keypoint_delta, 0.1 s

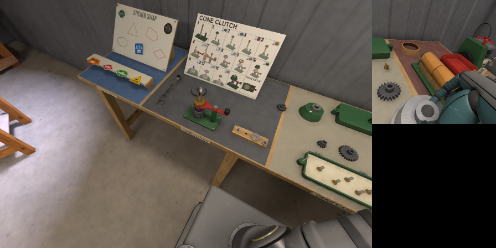R 768 539 81, -3 91 42, 100 0 7, 17, tips 12 18 104, 13 59 105, 5 37 54. Base. Camera 1460, 0 83 55, 100 0 0

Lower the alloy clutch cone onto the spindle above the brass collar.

R471468542505501498474501500t502517496i502483495m500501498 B500500500
